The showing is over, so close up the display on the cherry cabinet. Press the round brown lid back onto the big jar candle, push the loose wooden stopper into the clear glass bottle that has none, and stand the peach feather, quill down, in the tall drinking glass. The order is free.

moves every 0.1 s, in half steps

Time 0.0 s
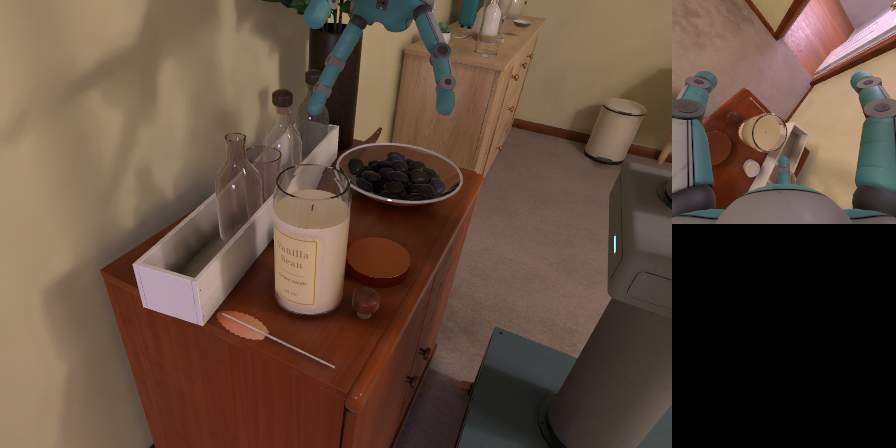C535 R511540382477565428403485517185t500394679i591553679m409553679e621457400

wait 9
R502502501t500501500i499500500m501500500
R509520509505498504500t500512500i490494500m510494500
R518542518513496511500
R526556524519492516500t500511499i491495499m509495499
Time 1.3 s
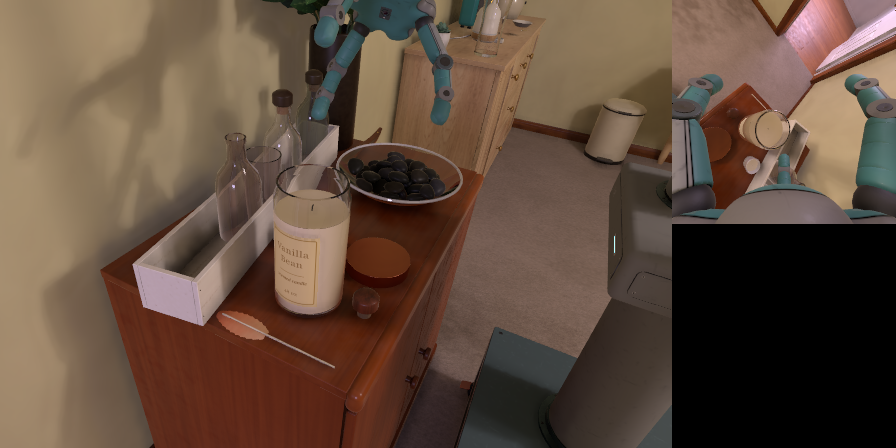C535 R512545384475567430403480515172t500404679i583548680m417548680e622456400

R529560527524490520500t500507499i491495499m509495499
R528558525526490519500t500506500i490494500m510494500
R525554521529490518500t500505500i490494500m509494500
R524552518530488517500t500506500i495497500m505497500
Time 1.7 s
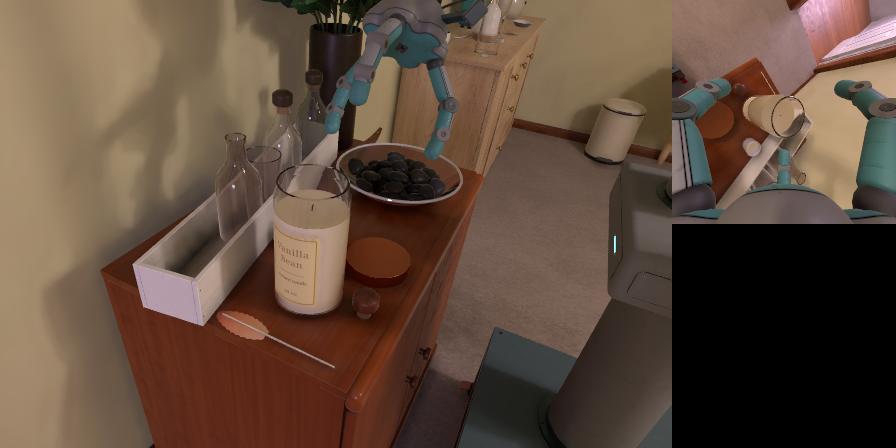C535 R518558390470575441407464502150t500413679i572542679m428542679e627455399

R524550520532486517500t500507500i497498500m503498500
R523548518532486517500t500499501i495497501m505497501
R522548515531486515500t500509501i482490500m518490500
R522548515530486512500t500503500i501500500m500501500
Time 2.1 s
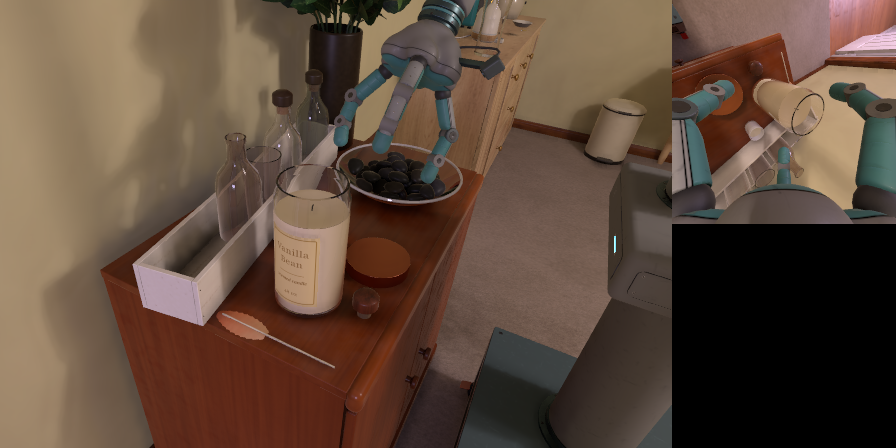C535 R523569394465583456413454483135t500417680i564537679m435537679e632454397

R522546515532486511500t500512500i491495500m509495500
R523548513532486511500t500498499i510505499m491505499
R521550512531486510500i506504499
R523552513531484508500
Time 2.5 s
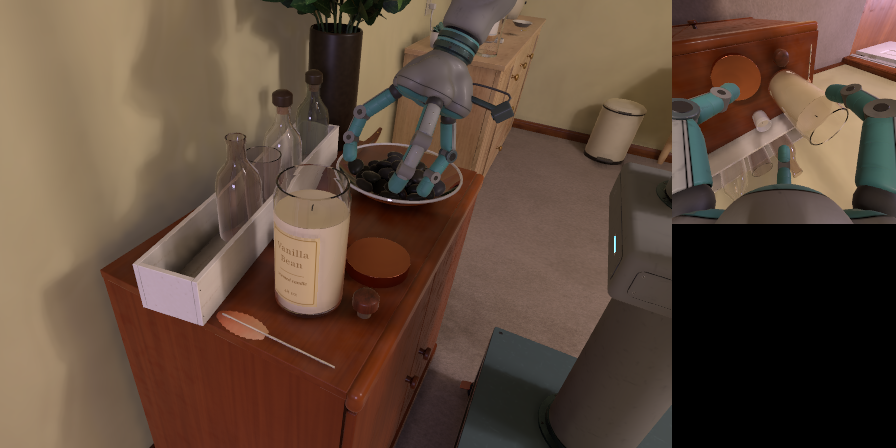C535 R527580398462588471420453462133t500422679i566538679m435538679e636454395

R524554514532484507500m496502500
R524558514532486507500
R524562514531486506500
R524560514529488505500
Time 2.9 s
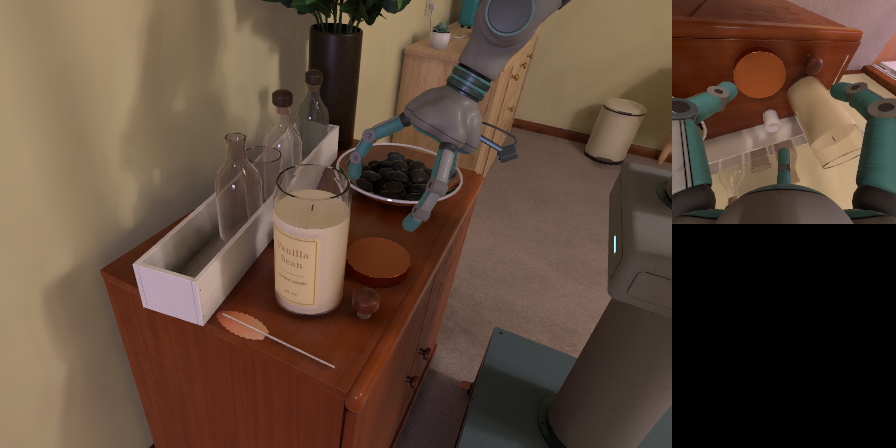C535 R532591401460590486427459445140t500420679i569540679m431540679e636455393

R524556514525490503500
R519546511517494502500
R514534507511496501500
R509518504
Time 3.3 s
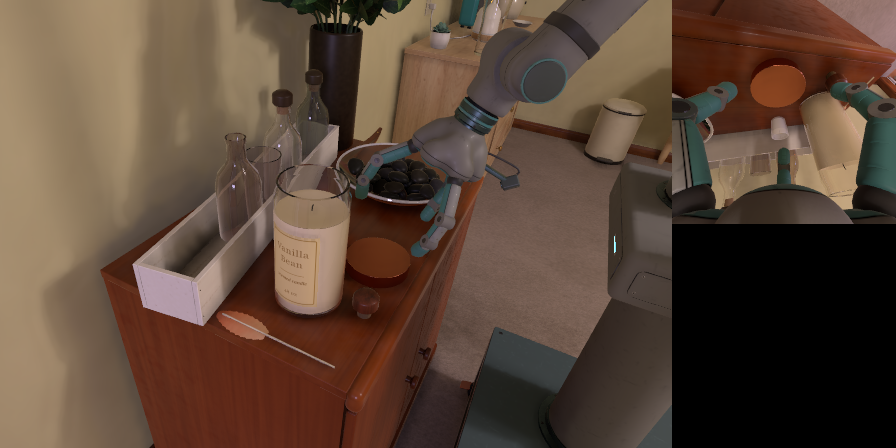C535 R536602404459591497432467434140t500420679i569540679m431540679e632456392

hold
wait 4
R500500500
hold
hold
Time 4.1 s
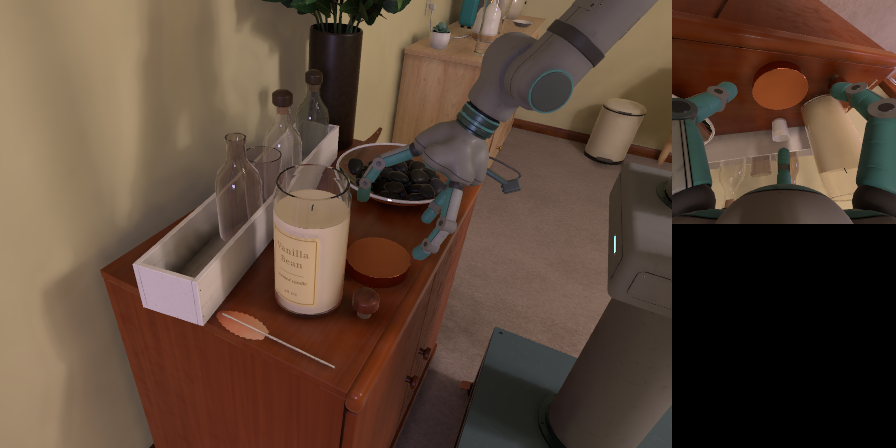C535 R537604405459591498433468433140t500420679i569540679m431540679e632456392

R487512500500500491500
R471524500501500480500
R465530499502500472500
R467534500502500468500
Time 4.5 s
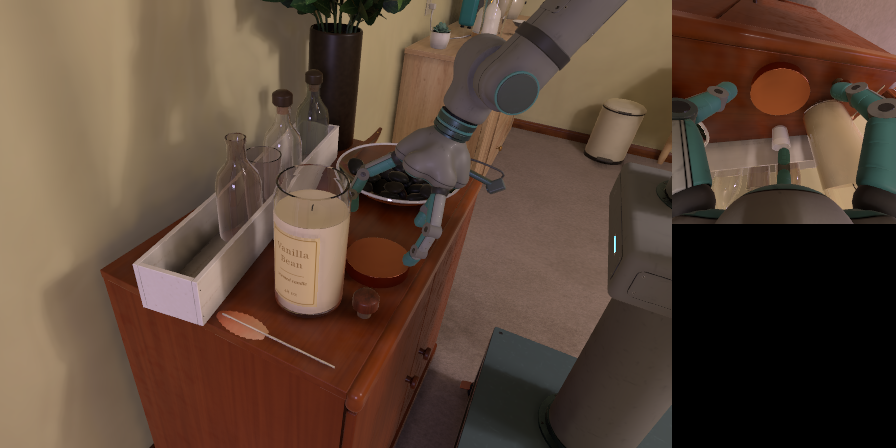C535 R532608404471596499429477433140t500420679i569540679m431540679e621460391

R469538500501500465500
R473540500501500465500
R480546499500500471500
R487548500501500480500
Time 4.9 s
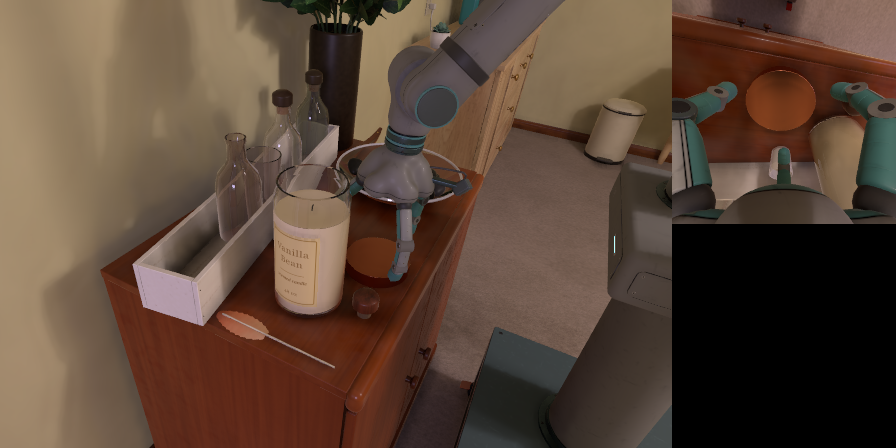C535 R528618404495600500426496433140t500420679i569540679m431540679e603469390

R495544502501500489500
R500536500
R500520500
hold
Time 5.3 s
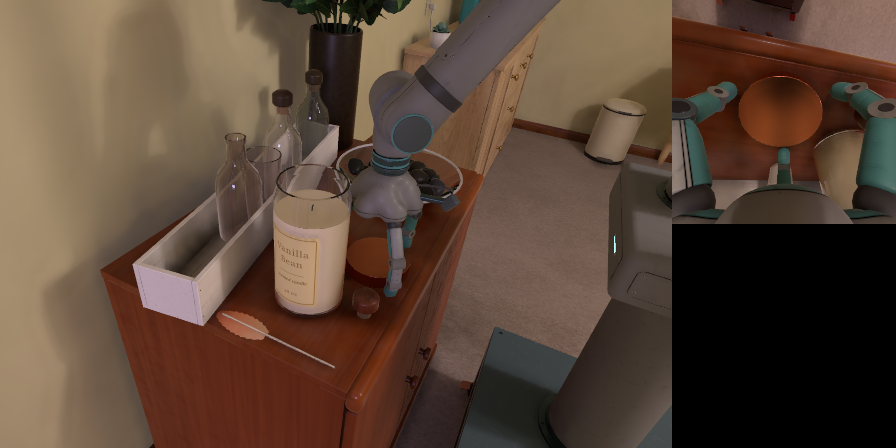C535 R527625404500600500426500433140t500420679i569540679m431540679e596475390

hold
hold
Rt500515500i489493500m510494500
hold
Ri489493500m510494500
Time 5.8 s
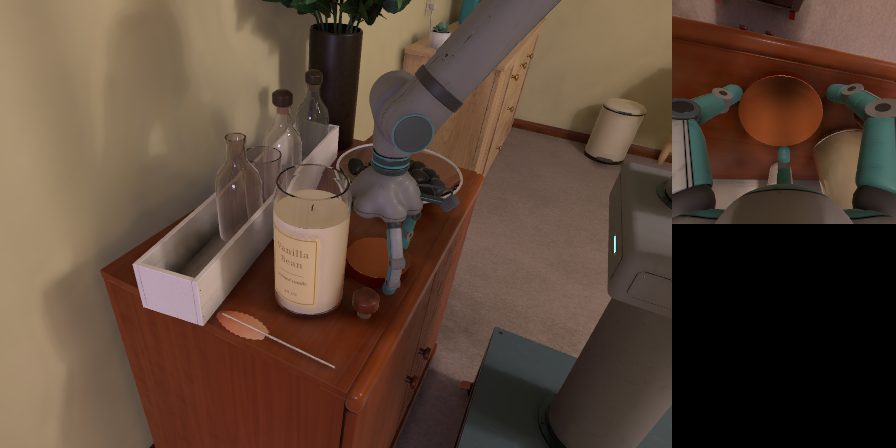C535 R527625405500600500426500433122t500431679i561535679m438536679e597475390

R500500500t500492500i491495500m510494500
Rt500493500i497498500m503498500
Rt500502500i490494499m510495499
Rt500514499i483490497m517491497
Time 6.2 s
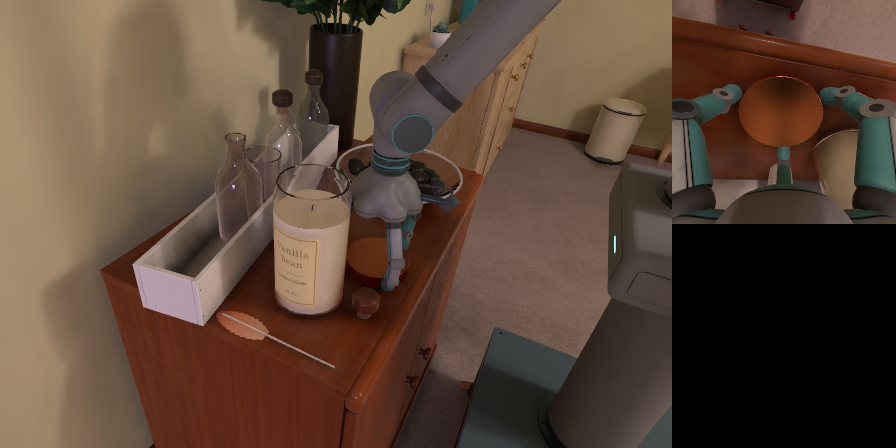C535 R527625405500600500426500433116t500426679i556532679m443532679e597475390

Rt500516499i480489496m520489496
hold
hold
R500484500499502502500
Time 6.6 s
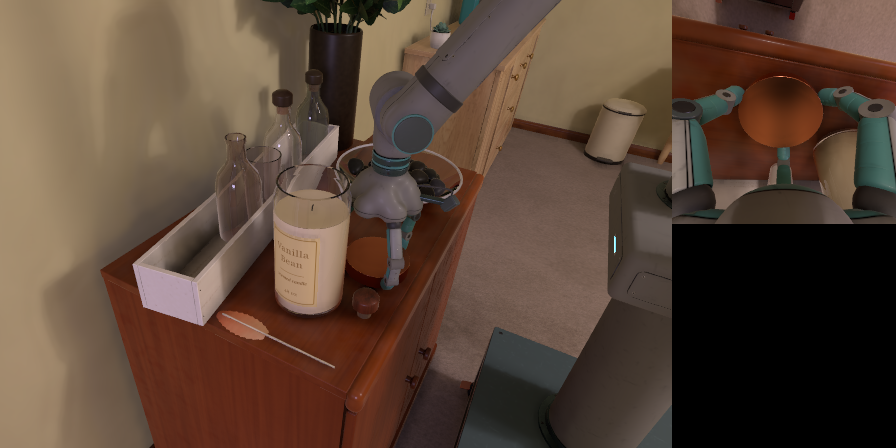C535 R527625405500600500426500433110t500430679i554530678m445531678e596475390

R502458501499504502500
R504438502499510511500
R508432502499516521500
R511436501496520527500
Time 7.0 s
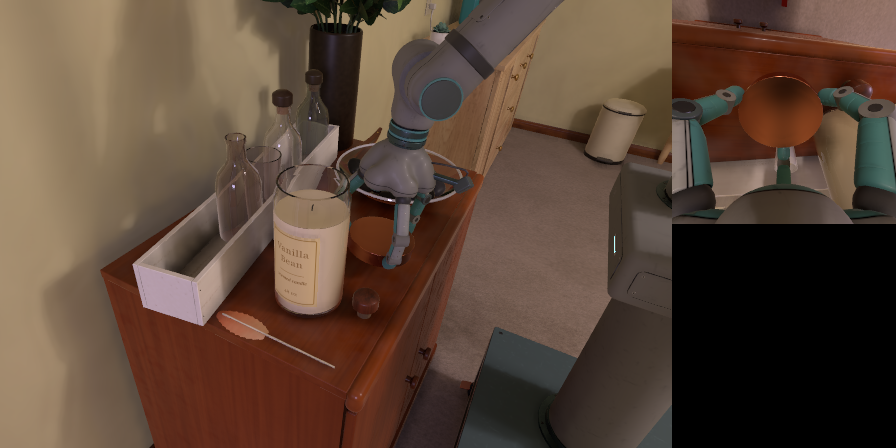C535 R528614405491600500421493439110t500430679i554530678m445531678e607467391

R511442501495520529500
R510446503495520529500
R510446503495522529500
R508442502492524525500
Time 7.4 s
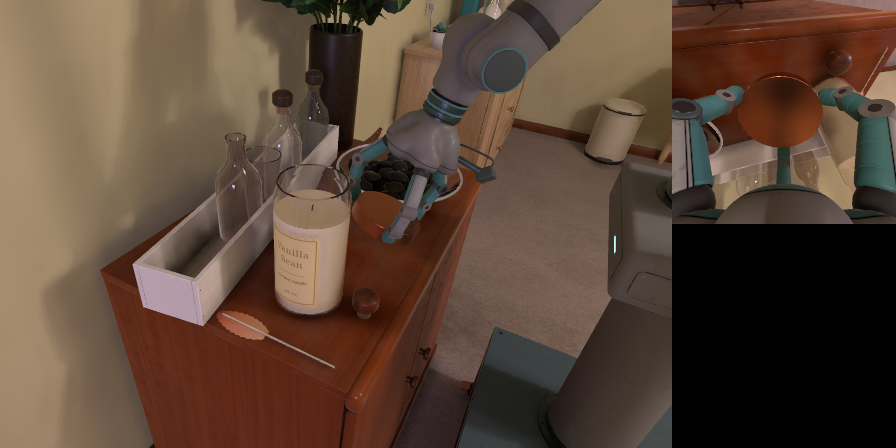C535 R529601405469595499416472453110t500430679i554530678m445531678e625458392

R507436499489528519500
R504430500486530511500
R501428498485532504500
R494426495485534499500
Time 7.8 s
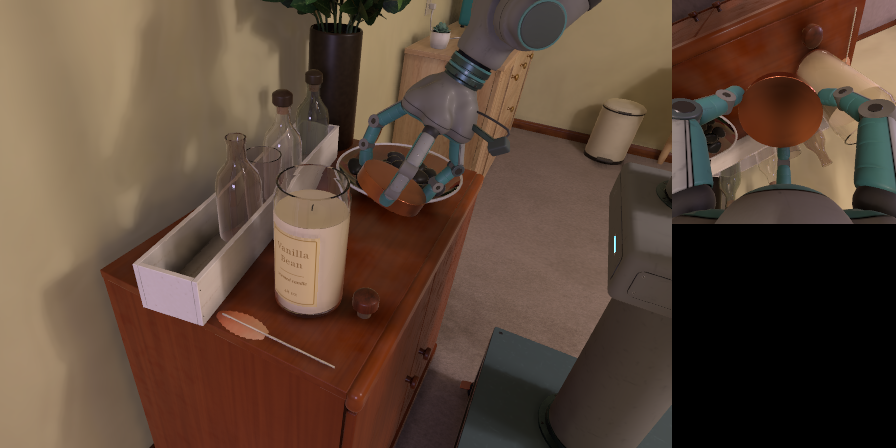C535 R530585405459591498411460479110t500430679i554530678m445531678e639453392

R488428492487532496500
R483432490487530489500
R477440487489528481500m518491497
R469448485492526476500
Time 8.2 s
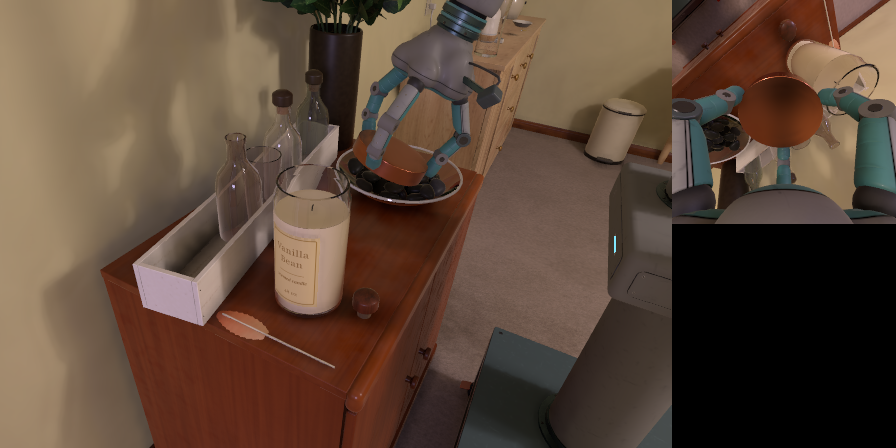C535 R526572403466594498406466501110t500430679i554530678m445531678e642452392

R464458483494524471500
R460466481495520469500
R455472478497520470500
R451476477500518473500
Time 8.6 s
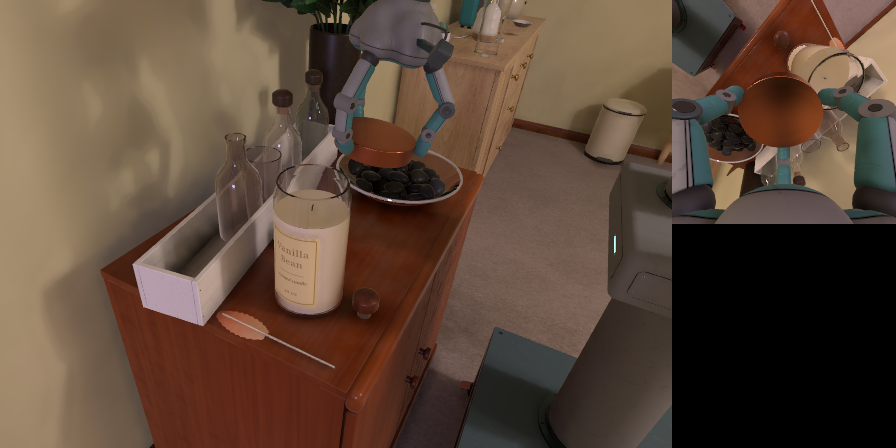C535 R517563398490599500403490521110t500430679i554530678m445531678e627454390

R452480475500516478500
R456484477499514484500
R461488479500512491500
R474492485
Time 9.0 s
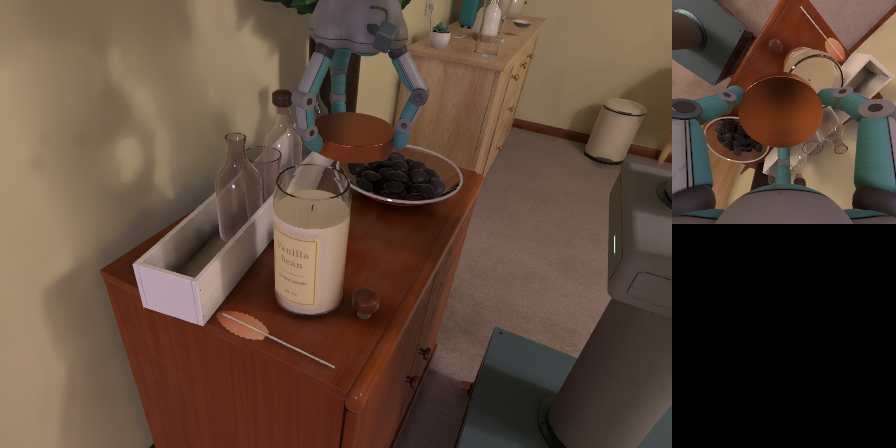C535 R509560393501600500405501530110t500430679i554530678m446531678e612460388

R487494494500502500500
hold
Ri481491496
R502500501499500502500
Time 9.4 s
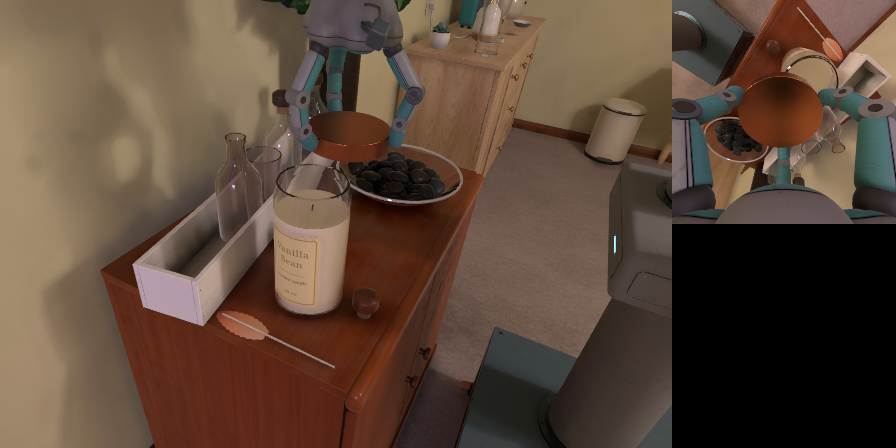C535 R508560393501600500405501531110t500431679i554530678m445531678e611461387

hold
hold
hold
R480502486
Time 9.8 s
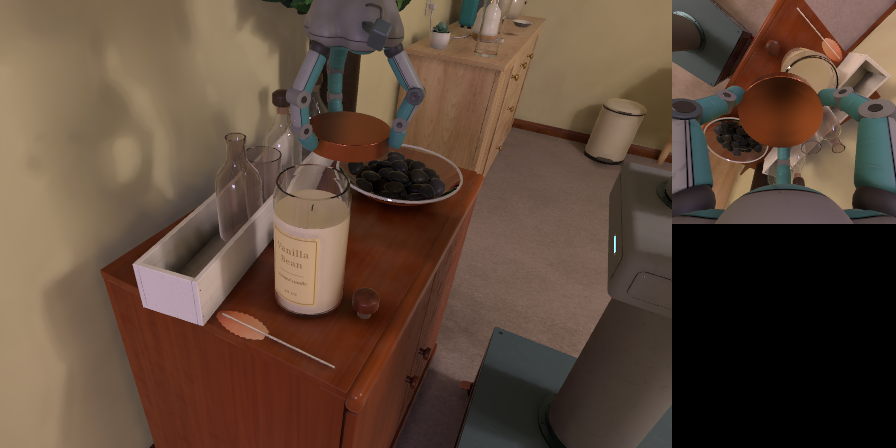C535 R508560392500600500405500531110t500431679i554531678m445531678e611460388

R460506472
R454520467
R457530468
R471536477
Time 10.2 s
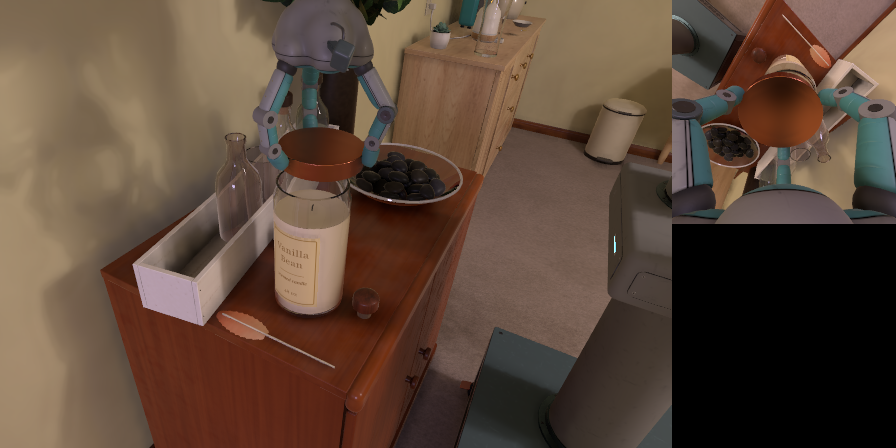C535 R498565385501600500405500531110t500431679i554531678m445531678e602466385

R484534488
R493528497
R498522499m519492497
R502520501
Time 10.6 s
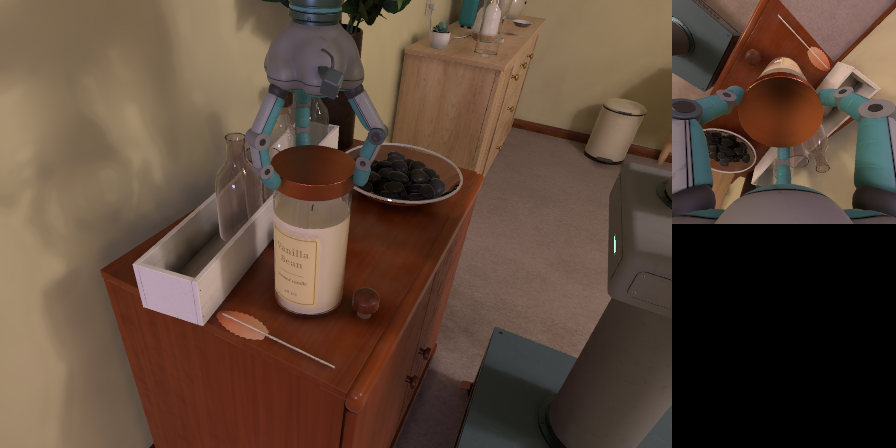C535 R497571384500600500405500531110t500431679i554531678m446531678e599469384

R502520501
R500518500
R500516500
R500510500
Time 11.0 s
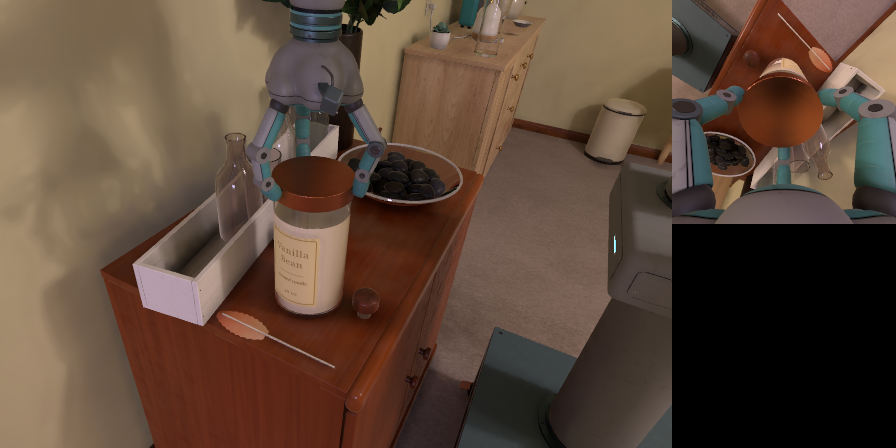C535 R497575384500600500405500531110t500431679i554531678m446531678e598470384

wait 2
R500500500t500509499i485493498m514493498
Rt500503500i495498500m505498500
Rt500499500i501501500m499501500
Rt500497500i503501500m497502500
Rt500495500i504502500m496502500
Rt500495500i508504500m493504500
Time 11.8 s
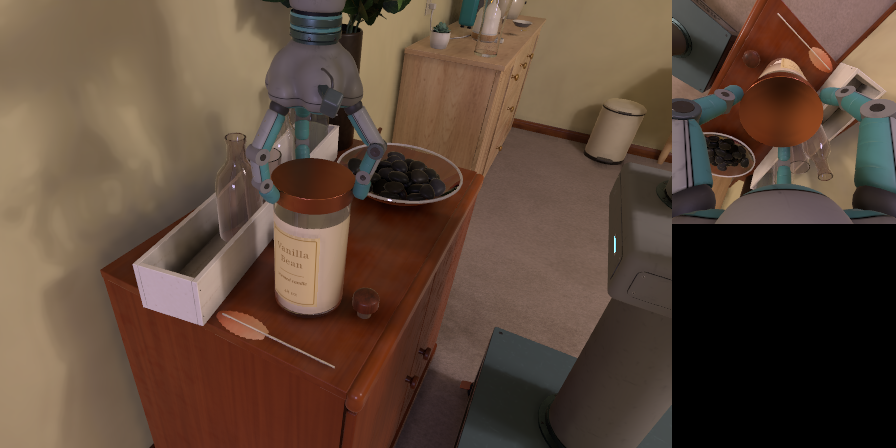C535 R497575384500600500405500531115t500429679i556532678m443533679e598470384

Rt500498500i506504500m495503500
Rt500502500
R500496500t500503500i501501500m499500500
R500486500
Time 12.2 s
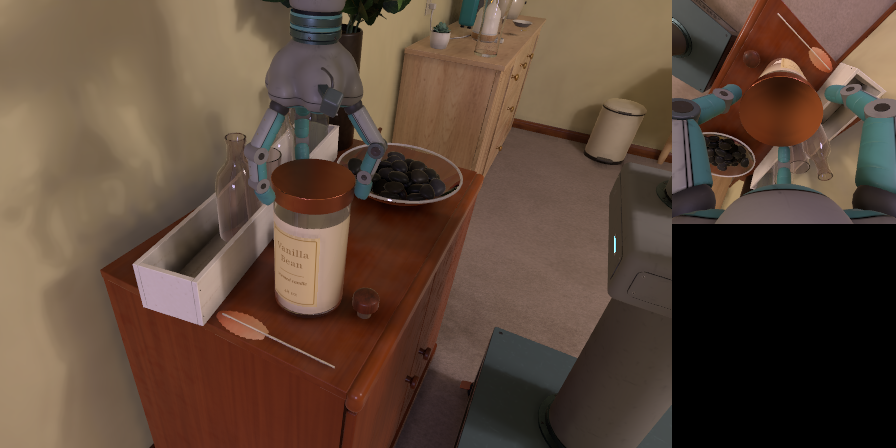C535 R497575384500600500405500531125t500427679i562536679m438536679e598470384

R500474500
R504474500
R509480500
hold
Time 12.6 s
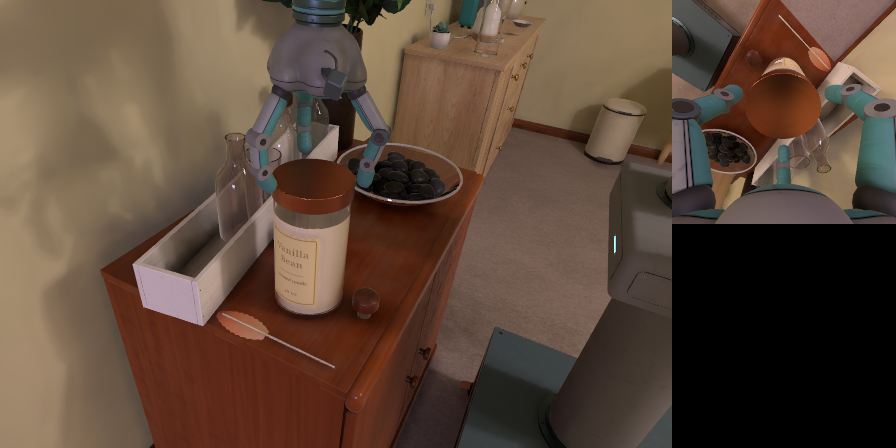C535 R498570384500600500405500531125t500428679i562536679m438536679e600468384

R502496501
hold
R500498500
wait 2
Rt500512500i489494500m511494500
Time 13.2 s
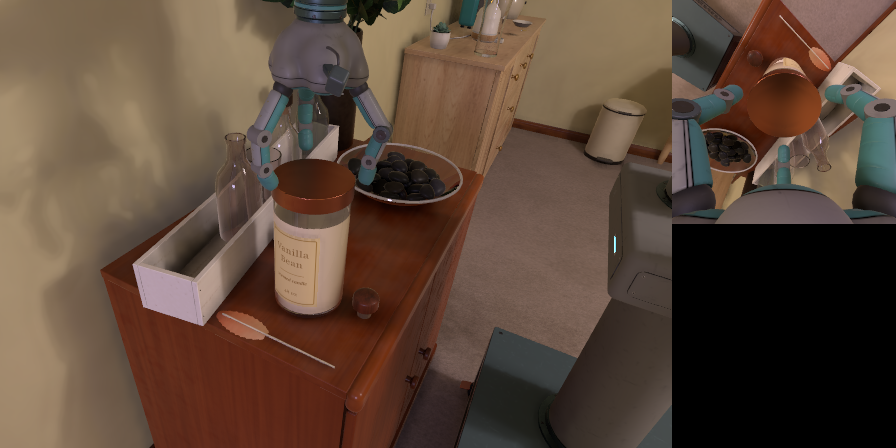C535 R498570384500600500405500531125t500428679i562536679m438536679e600468384

hold
Rt500512500i489494500m511494500
Rt500512500i490494500m510494500
Rt500502500i497498500m503498500
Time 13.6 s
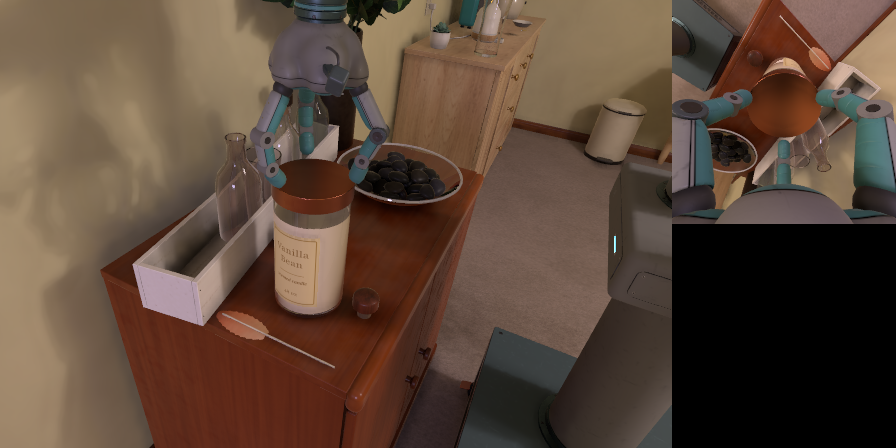C535 R498570384500600500405500531096t500442679i550529679m450529679e600468384

Rt500507498i490494498m510494498
Rt500501500i499499500m501499500
Rt500509499i491495499m509495499
Rt500502501i500500501m500500501
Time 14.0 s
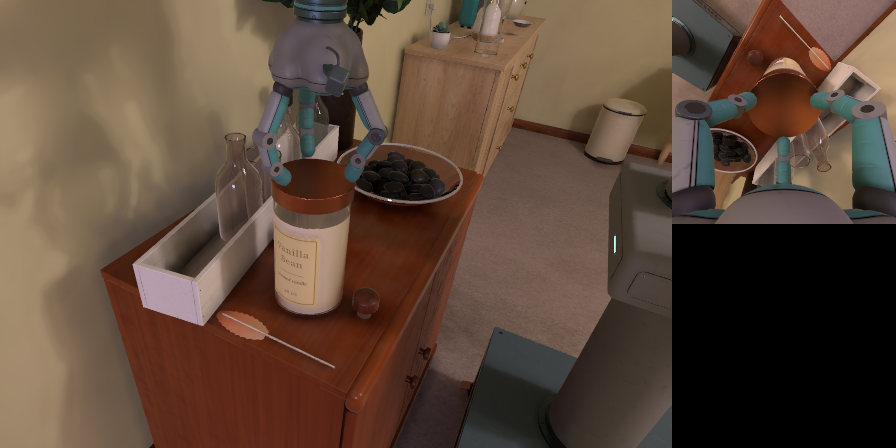C535 R498570384500600500405500531083t500448678i544525678m456525678e600468384

Rt500504499i493496499m507496499
Rt500499501i502501501m498501501
hold
hold
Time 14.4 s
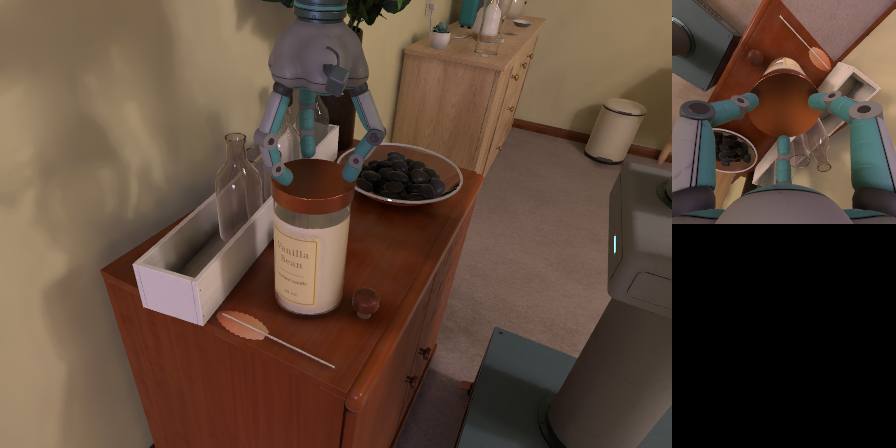C535 R498570384500600500405500531080t500450679i543525679m457524679e600468384

R500502500
R500506500m499501500
R500510500
R500512500
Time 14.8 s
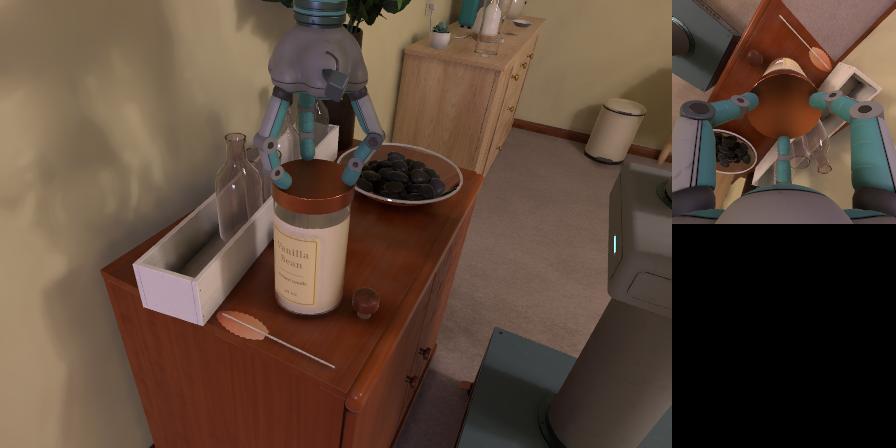C535 R498571384500600500405500531081t500450679i544525679m456525679e600468384

R502512501
R502516501
R504520502i501501500
R504524502
R504530502
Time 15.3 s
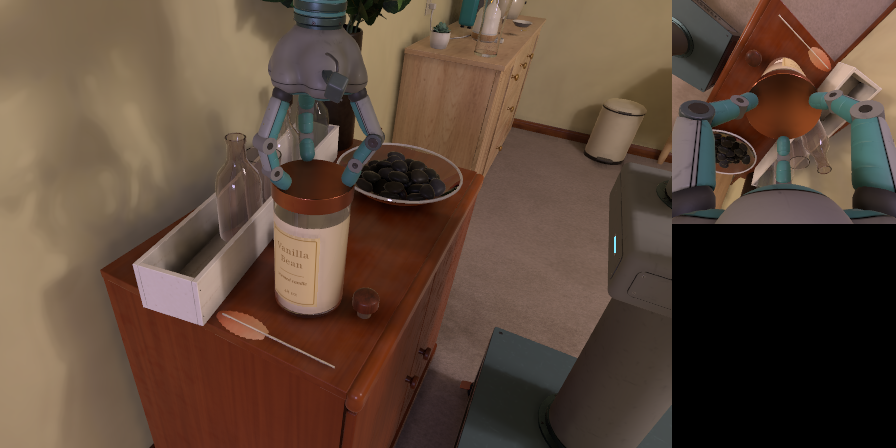C535 R498571385500600500405500531081t500449679i544524678m456524678e600468384

R504532502i501502501m500502501
R505536503
R505542503i501503501
R506546505
R506552505i501504501
R500500500m500504502
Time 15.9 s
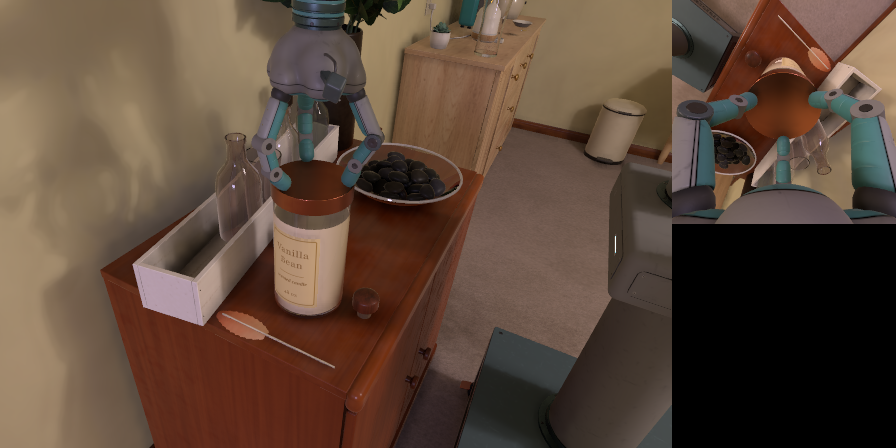C535 R498571384500600499405500531081t500448679i545523678m457524678e599469384

R502500501t500502500i497502501m501501501
Rt500505499i492497499m505497499
Rt500508498i489493497m510493497
Rt500508498i489493497m510493497
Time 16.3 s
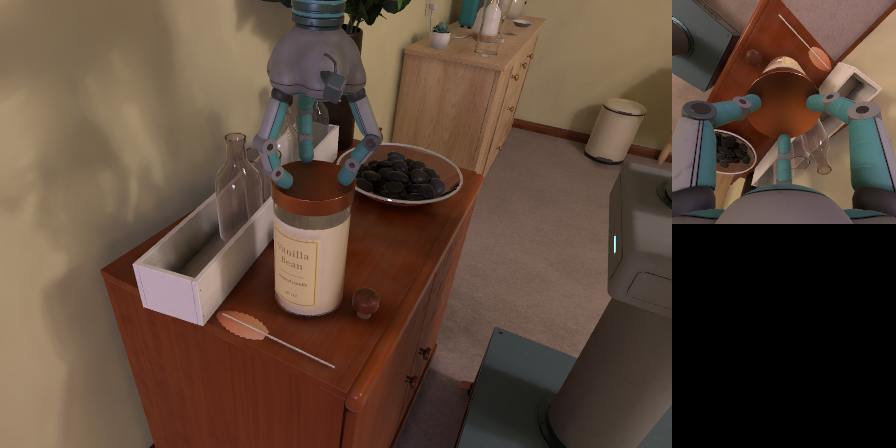C535 R498572385500600500405500531068t500455678i537522677m463522677e600469384

hold
Rt500495502i507503502m494503502
R503488499t500499499i504502501m496502501
R507466499501500503500t500504499i498499499m502499499
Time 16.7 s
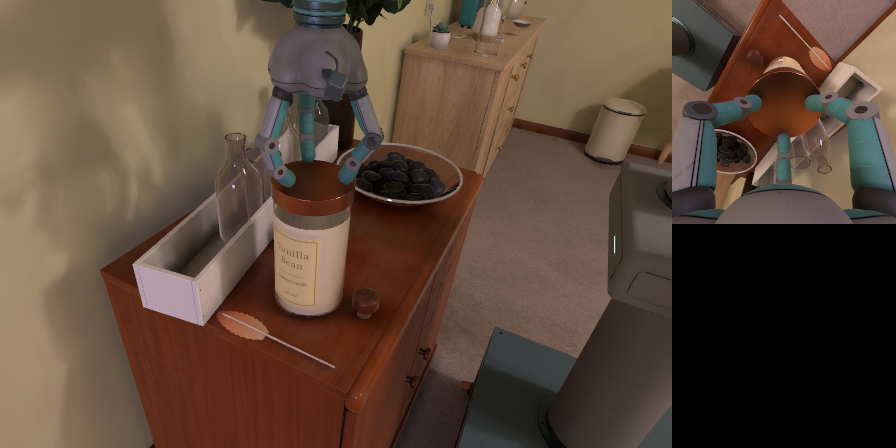C535 R498570385500600500405500531069t500455677i538522678m462522678e600468384

R516452494501500507500t500512495i486492494m513492494
R535456488499500515500t500501498i500500497m500500497
R551464482499500520500t500500499i500500499m501500499
R561482480499502524500t500494501i507504501m493504501
